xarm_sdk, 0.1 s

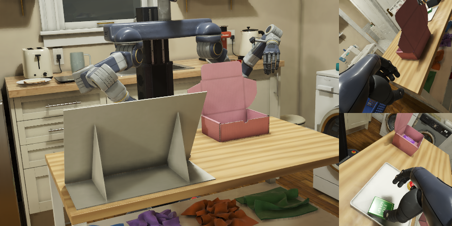R 483 -367 109, -21 0 -98, -6 100 1, 64, tips 15 7 125, 24 86 126, 6 87 126, -10 40 66, -22 39 60. L 258 419 204, 19 -18 -97, -68 68 -26, 26, tips 15 -27 124, 21 -68 125, 4 -67 125, -12 -67 121, -28 -70 109. Base. Camera 1806 -878 494, -87 43 -23, 45 89 -5
right.set_servo_cartesian([482.8, -367.2, 109.2, 179.6, -12.0, -176.7])
right.set_gripper_position(568)
right.move_thumb(15.1, 7.3, 124.6)
right.move_index(23.8, 86.2, 125.5)
right.move_middle(6.1, 86.5, 125.7)
right.move_ring(-10.2, 40.4, 66.1)
right.move_little(-21.6, 39.2, 59.7)
left.set_servo_cartesian([257.9, 418.8, 204.0, -164.9, 0.2, -135.1])
left.set_gripper_position(228)
left.move_thumb(15.2, -26.6, 124.4)
left.move_index(21.4, -67.6, 125.4)
left.move_middle(3.8, -67.1, 125.2)
left.move_ring(-12.3, -67.4, 121.5)
left.move_little(-28.0, -70.1, 109.4)
base.move(0.0, 0.0, 0.0)

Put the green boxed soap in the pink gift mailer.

right.set_servo_cartesian([483.7, -376.7, 108.6, 179.9, -12.1, -176.0])
right.set_gripper_position(565)
right.move_thumb(15.3, 7.5, 124.7)
right.move_index(23.8, 86.9, 125.5)
right.move_middle(6.1, 87.3, 125.7)
right.move_ring(-10.3, 40.3, 65.3)
right.move_little(-20.9, 38.9, 59.0)
left.set_servo_cartesian([258.2, 418.8, 204.0, -164.9, 0.2, -135.1])
left.set_gripper_position(224)
left.move_thumb(15.1, -26.9, 124.2)
left.move_middle(3.8, -66.8, 125.1)
left.move_ring(-12.3, -66.8, 121.4)
left.move_little(-27.9, -69.8, 109.4)
base.move(-0.1, 0.2, 0.0)
